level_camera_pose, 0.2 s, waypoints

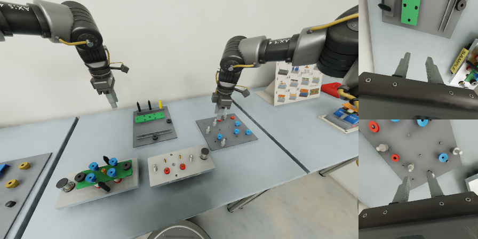R 191 385 450, 0 100 -1, -5 -1 -100, 38. L -289 308 443, 0 100 0, 27 0 -96, 36. Base. Head 1 43. Camera 1351, 0 68 73, 100 0 0
R548596363500600499495499400038 L428577361500600500527500404036 B500500500 E500500

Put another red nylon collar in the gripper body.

R555599374500600500497500400038 E499500
